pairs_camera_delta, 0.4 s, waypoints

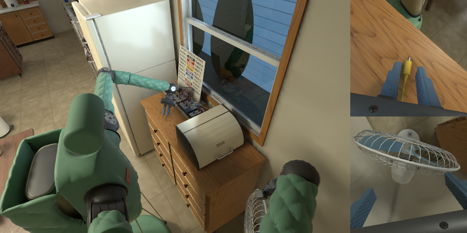R 336 307 674, 9 73 68, -29 -63 72, 110. L -78 -20 1659, -25 97 8, -88 -26 39, 24. Base. Camera 1142, -9 -73 -68

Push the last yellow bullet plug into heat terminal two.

R: position x=+0 y=+0 z=+0 | L: position x=-2 y=+17 z=+7 rotation rx=-1.9 ry=-0.5 rz=+0.9 | base forward=+0 left=+0 turn_left=+0.0
